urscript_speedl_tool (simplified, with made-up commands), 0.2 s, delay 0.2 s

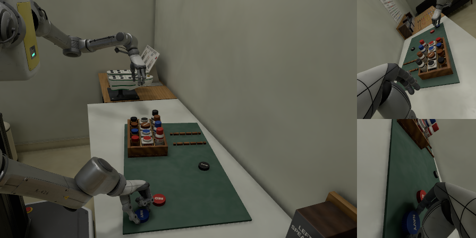R -71 612 573, 37 91 -20, 48 0 88, 26, tips 14 20 134, 16 76 135, 7 47 75, -11 44 67. L -210 425 1368, 0 100 0, -64 0 77, 60, tips 12 -13 134, 26 -89 136, 7 -89 135, -11 -44 71. Base. Camera 636, 3 43 90, 100 -7 0

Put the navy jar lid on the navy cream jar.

right: speedl(in_tool([-0.049, 0.016, -0.134, -0.01, 0.00, -0.04]), a=5)
right: rq_move(228)
right: set_thumb([0.000, -0.035, 0.006])
right: set_index([-0.004, 0.034, 0.011])
right: set_middle([0.000, 0.000, -0.009])
right: set_ring([0.000, 0.005, -0.005])
left: speedl(in_tool([0.000, 0.000, 0.000, 0.00, 0.00, 0.00]), a=5)
left: rq_move(108)
left: set_thumb([0.000, 0.000, 0.000])
left: set_index([0.000, 0.000, 0.000])
left: set_middle([0.000, 0.000, 0.000])
left: set_ring([0.000, 0.000, 0.000])
set_base([0.000, 0.000, 0.00])
